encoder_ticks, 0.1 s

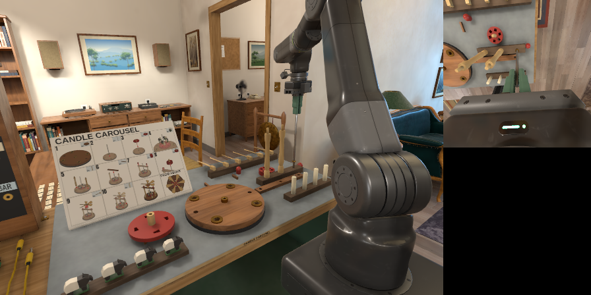R joints 28 38 60 0 82 -28, 539 -329 1153, 0 0 -100, 1 -100 0, 7. Torso joints 531. Base. Camera -129 443 1319, 82 -49 -31, -53 -85 -4
2366,2484,2732,2046,2977,1725,7,531,0,0,2048

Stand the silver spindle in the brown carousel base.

2356,2458,2748,2046,2988,1735,0,532,0,0,2048
